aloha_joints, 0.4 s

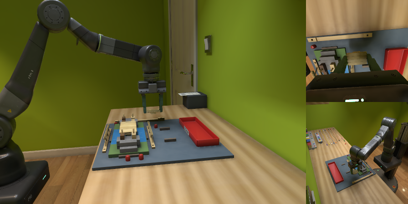R joints -19 39 66 0 75 -71, 617 125 927, 0 0 -100, 100 0 0, 56. Torso joints 348. Base. Camera 529 -765 1148, 10 97 -21, 99 -11 -4
[-0.335, 0.678, 1.159, 0.000, 1.305, -1.233, 0.51, 0.348, 0.000, 0.000, 0.000]

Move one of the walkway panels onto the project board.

[-0.339, 0.744, 1.203, 0.001, 1.189, -1.229, 0.42, 0.348, 0.000, 0.000, 0.000]
